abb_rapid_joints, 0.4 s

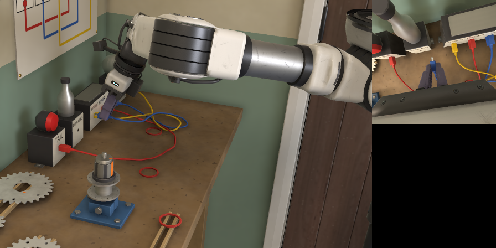R joints -31 101 100 108 105 70 104, 773 -184 77, 38 -4 -92, -9 -100 1, 12. Torso joints 596. Base. Camera 453 935 586, 11 -90 -41, -99 -15 8
MoveAbsJ [-31.4,100.7,99.9,107.7,104.7,70.3,104.2], vmax, fine, tool0;
g_MoveTo 11.8;
Set_torso [596.0];
Set_base [0.0,0.0,0.0];

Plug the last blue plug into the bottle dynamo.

MoveAbsJ [-35.6,98.5,102.9,107.1,107.2,66.6,108.1], vmax, fine, tool0;
g_MoveTo 0.0;
